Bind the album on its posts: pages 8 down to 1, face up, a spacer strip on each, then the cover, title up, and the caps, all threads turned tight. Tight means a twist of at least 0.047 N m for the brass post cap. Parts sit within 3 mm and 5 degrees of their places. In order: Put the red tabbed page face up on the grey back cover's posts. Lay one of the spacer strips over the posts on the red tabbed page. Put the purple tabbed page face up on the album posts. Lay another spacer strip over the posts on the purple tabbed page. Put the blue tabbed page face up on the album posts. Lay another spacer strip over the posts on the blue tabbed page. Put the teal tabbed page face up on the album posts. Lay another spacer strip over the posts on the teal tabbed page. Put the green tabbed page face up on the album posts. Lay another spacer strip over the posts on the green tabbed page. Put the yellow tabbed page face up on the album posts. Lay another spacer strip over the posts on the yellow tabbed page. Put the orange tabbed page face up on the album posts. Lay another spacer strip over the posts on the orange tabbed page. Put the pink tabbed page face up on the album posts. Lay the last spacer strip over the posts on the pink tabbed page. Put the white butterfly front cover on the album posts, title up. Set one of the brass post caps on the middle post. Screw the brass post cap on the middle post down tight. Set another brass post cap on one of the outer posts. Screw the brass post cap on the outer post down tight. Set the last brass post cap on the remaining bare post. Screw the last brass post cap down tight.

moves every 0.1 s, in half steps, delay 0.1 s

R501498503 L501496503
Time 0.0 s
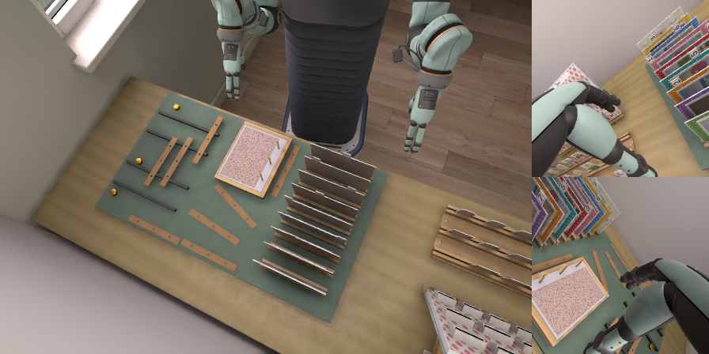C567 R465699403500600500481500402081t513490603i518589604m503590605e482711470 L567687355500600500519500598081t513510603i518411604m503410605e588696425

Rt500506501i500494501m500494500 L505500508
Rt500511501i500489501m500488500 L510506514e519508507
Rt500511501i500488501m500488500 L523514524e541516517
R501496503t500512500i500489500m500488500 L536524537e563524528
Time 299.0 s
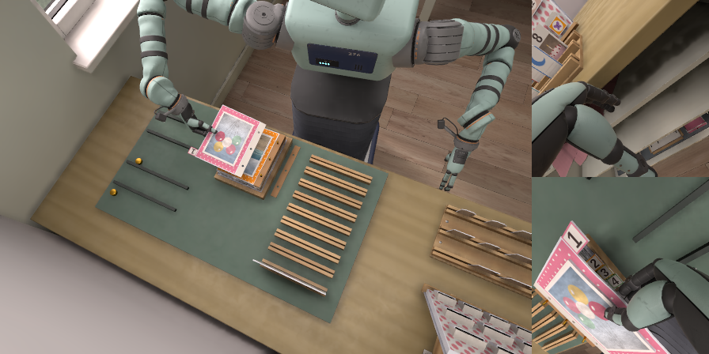C567 R441735386590517460483598504000t513532604i518545605m503544605e412672470 L618777363500600501527499596081t513510603i518411604m503410605e658730451

R504502505
hold
R501498503500500500500
hold
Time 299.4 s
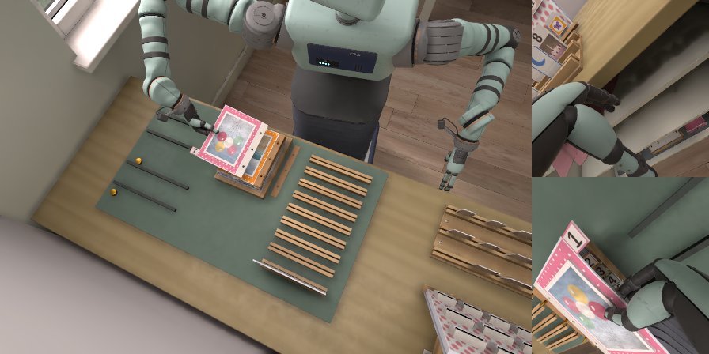C567 R441737387589516458486599506000t513532604i518545605m503544605e412672470 L618777363500600501527499596081t513510603i518411604m503410605e658730451

R502496501
R507496497
R513496494497500501500
R526494488496498502500
R538494484495498504500
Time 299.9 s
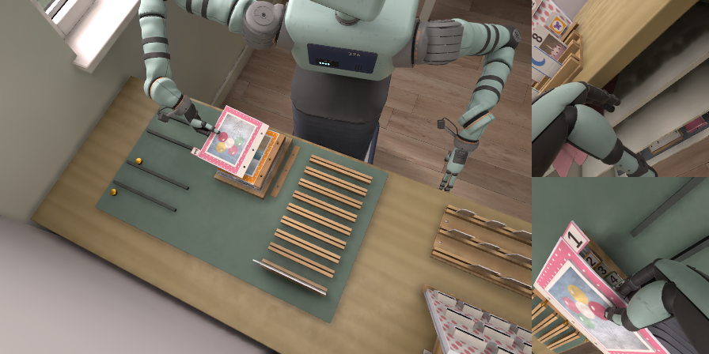C567 R443737386589516458485599505000t513532604i518545605m503544605e412672470 L618777363500600501527499596081t513510603i518411604m503410605e658730451

R540496482
R537498483498500503500
R531502489
R520508494
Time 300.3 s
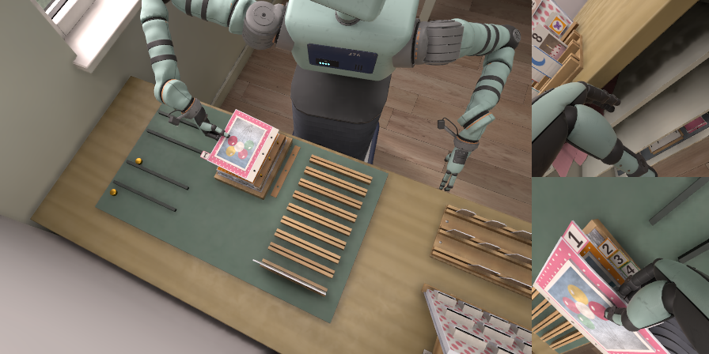C567 R451736382589517458483598503000t513532604i518545605m503544605e411672466 L618777363500600501527499596081t513510603i518411604m503410605e658730451

R511510498
R504508500
R502508501
R502510501
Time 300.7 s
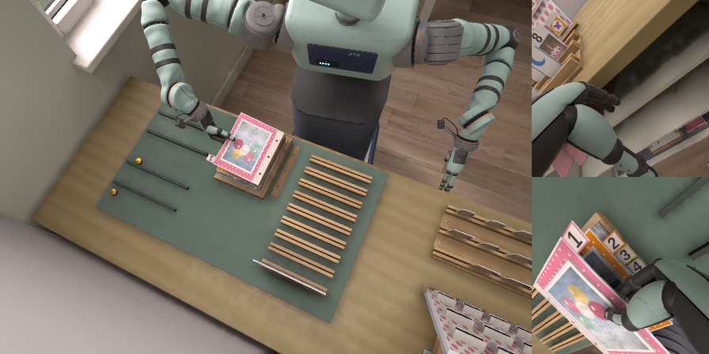C567 R454739381589517458482598503000t513532604i518545605m503544605e410673464 L618777363500600501527499596081t513510603i518411604m503410605e658730451

R501510503
R501508503
R502506501
hold
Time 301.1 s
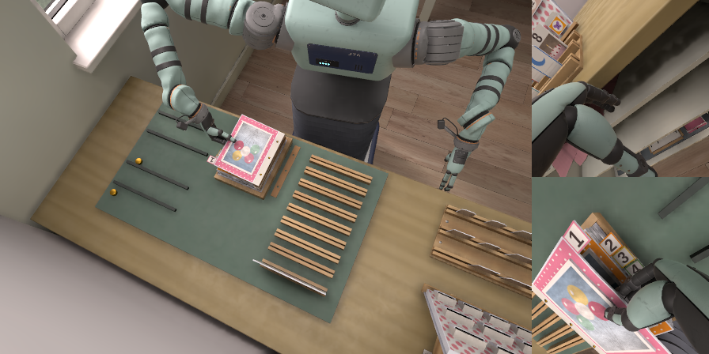C567 R454741381589517458482598503000t513532604i518545605m503544605e410673463 L618777363500600501526499596081t513510603i518411604m503410605e658730451

R499500502
hold
hold
hold
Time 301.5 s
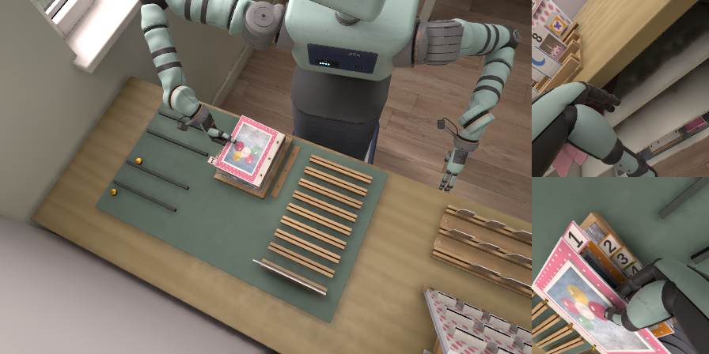C567 R454742381589517458482598503000t513532604i518545605m503544605e409673462 L618777363500600501527499596081t513510603i518411604m503410605e658730451

R502496501502500504500t500506498i500497499m500498499
R502496501506500509500t500501500i500499500m500499500
R502494501511500516500t500499500i500501500m500501500
R503494502516502524500t500498500i500502500m500502500
